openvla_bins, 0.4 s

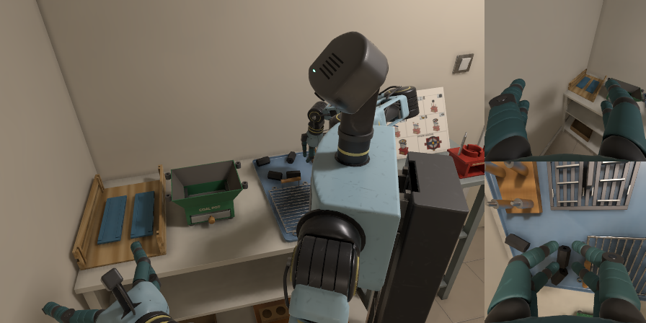R 287 -21 1437, 0 74 67, 19 66 -73, 18, tips 19 -17 131, 19 17 131, -19 17 131, -19 -17 131. L -200 180 494, -68 -16 72, 69 -48 54, 112, tips 19 66 131, 19 -66 131, -19 -66 131, -19 66 131. Base. Camera 897, -6 -84 -54

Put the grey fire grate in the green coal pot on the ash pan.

198 145 135 108 142 110 41 128 128 128 128 128 128 128 128 128 128 128 128 128 128 128 128 128 128 255 128 128 128 128 128 128 128 128 128 128 128 128 128 128 128
